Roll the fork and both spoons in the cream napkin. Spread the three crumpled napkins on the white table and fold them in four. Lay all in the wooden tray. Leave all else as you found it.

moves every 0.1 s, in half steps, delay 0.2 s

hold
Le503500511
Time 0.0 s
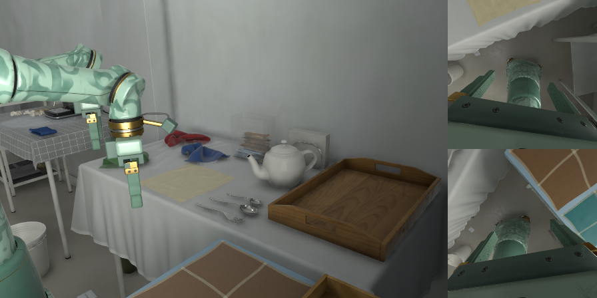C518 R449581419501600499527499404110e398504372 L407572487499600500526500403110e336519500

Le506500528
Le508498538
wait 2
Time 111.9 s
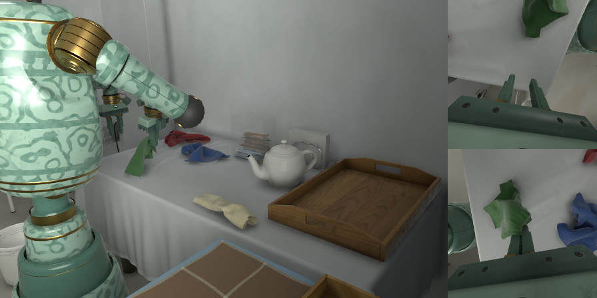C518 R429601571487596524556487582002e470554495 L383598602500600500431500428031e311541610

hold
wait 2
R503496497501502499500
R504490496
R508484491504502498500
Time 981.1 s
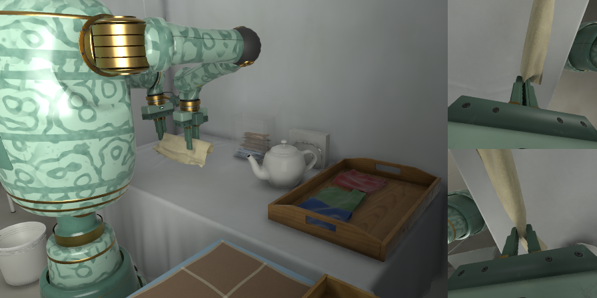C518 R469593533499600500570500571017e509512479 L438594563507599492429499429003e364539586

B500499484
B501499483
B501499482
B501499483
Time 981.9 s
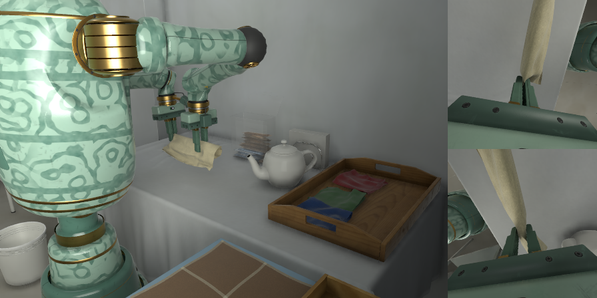C518 R476593526499600500577500564017e511512468 L448594558506599491423499436003e377539588

B501500489
B500500491
R499498499 B500500494
B500500496
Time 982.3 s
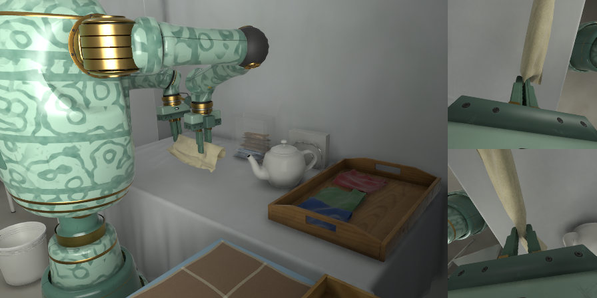C518 R479593522499600500579500561017e511512464 L452594556506599491421499439003e382539589

hold
B500499498
B500499496
B500500494
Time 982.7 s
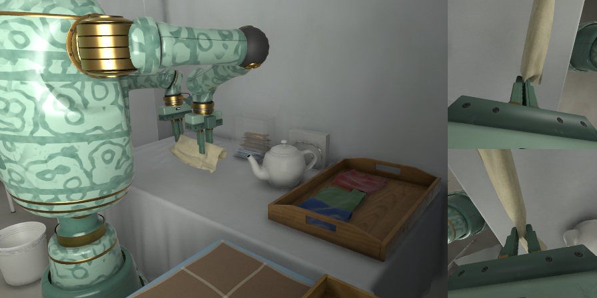C518 R480593521499600500580500560017e511512462 L453594555506599491420499440003e384539589

B501500492
B501499489
B500499487
B500499485
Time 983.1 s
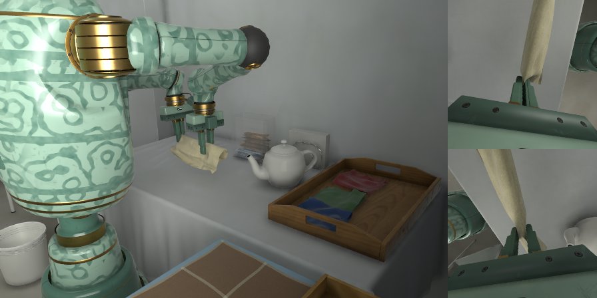C518 R481593519499600500581500559017e512512460 L455594554506599491419499441003e386539589

B501499484
B501499483
B500499483
B500499483
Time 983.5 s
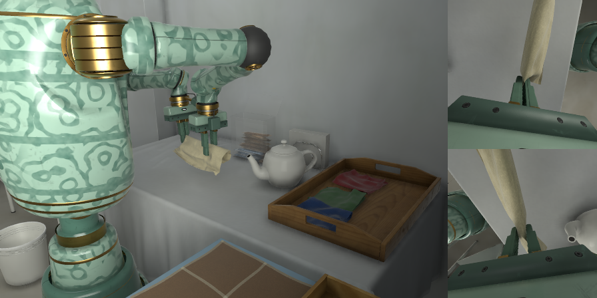C518 R484593515500600500583500555017e512512455 L459594551505599491416499445003e392539589

B501499483
B501499484
B500499486
B500500487
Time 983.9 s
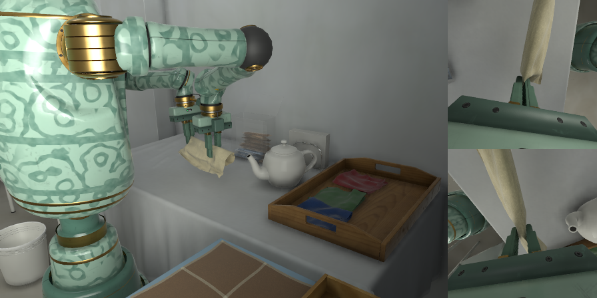C518 R487593511500600500586500551017e512512449 L464594547505599490414499449003e399539589

B500500489
B500499491
B501499493
B501500496
